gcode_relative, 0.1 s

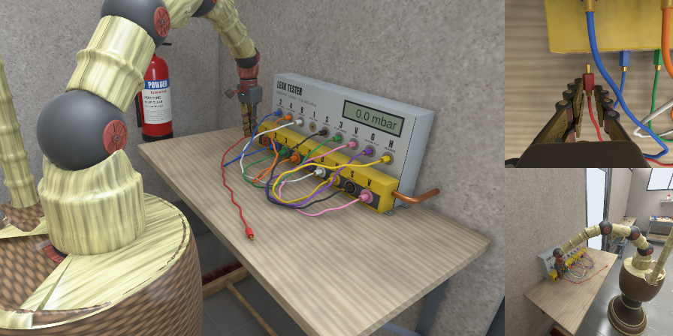R 761 285 83, 11 -3 -99, -24 -97 0, 16. Base. Camera -174 -527 527, 68 59 -43, 66 -75 4

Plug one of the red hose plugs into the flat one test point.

G91 G1 X3.2 Y-2.1 Z-9.6 A0.0 B0.0 C0.0 S0.1
